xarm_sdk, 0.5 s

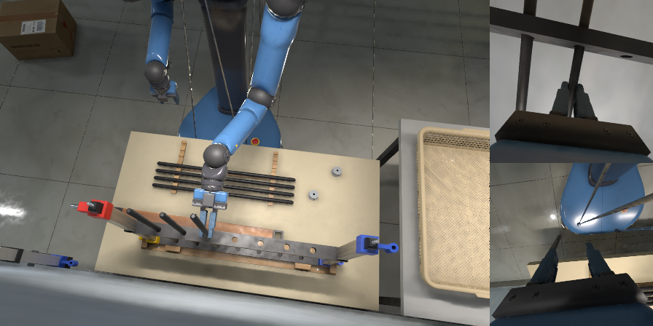R 140 -209 737, -7 0 -100, -8 100 1, 54. L 691 71 998, 96 0 -27, 0 100 0, 15. Base. Camera 820 217 2010, -33 -6 -94, -13 99 -2
right.set_servo_cartesian([140.4, -209.2, 737.0, 179.7, -3.9, -175.3])
right.set_gripper_position(487)
left.set_servo_cartesian([690.9, 71.5, 998.1, -179.9, 74.1, -180.0])
left.set_gripper_position(138)
base.move(0.0, 0.0, 0.0)

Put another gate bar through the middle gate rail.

right.set_servo_cartesian([140.2, -209.2, 737.1, 179.7, -3.8, -175.3])
left.set_servo_cartesian([690.1, 71.2, 967.6, -180.0, 73.9, -180.1])
left.set_gripper_position(3)
base.move(0.0, 0.1, 0.0)
